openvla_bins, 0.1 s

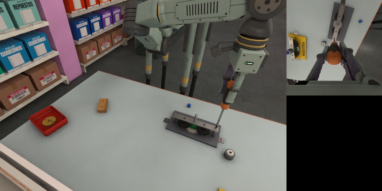R 258 -7 499, 0 78 63, 23 -61 76, 29. Base. Camera 520, 0 -78 -63

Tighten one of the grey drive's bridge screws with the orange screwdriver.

128 128 128 128 128 128 0 128 128 128
